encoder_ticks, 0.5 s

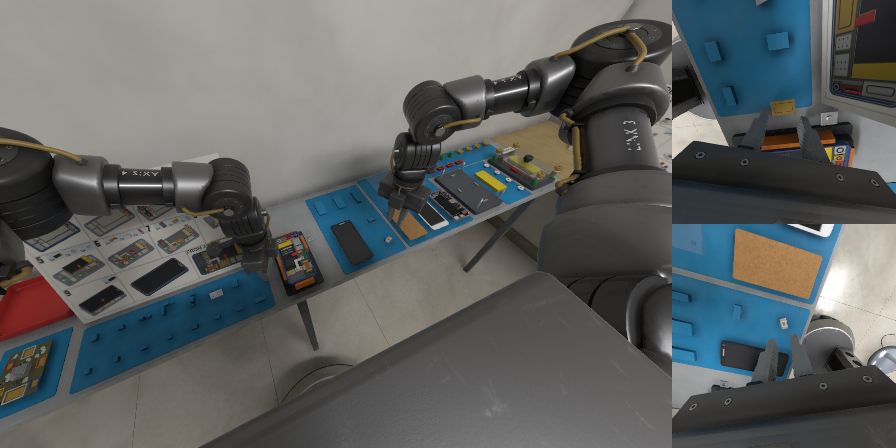R joints 115 51 -120 126 -73 7 42, 427 -341 105, 0 0 -100, -87 -49 0, 19. L joints 98 1 -113 98 -66 5 78, 466 21 25, 0 0 -100, 94 -33 0, 40. Torso joints 635. Base. Camera 121 -31 564, 59 -26 -77, -40 -92 0
3357,2626,683,3478,1217,2127,2531,19,3169,2057,760,3169,1297,2108,2935,40,635,0,0,2048

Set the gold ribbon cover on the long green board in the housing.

3357,2626,683,3478,1217,2127,2531,19,3139,2057,789,3153,1264,2089,3157,40,635,0,0,2048
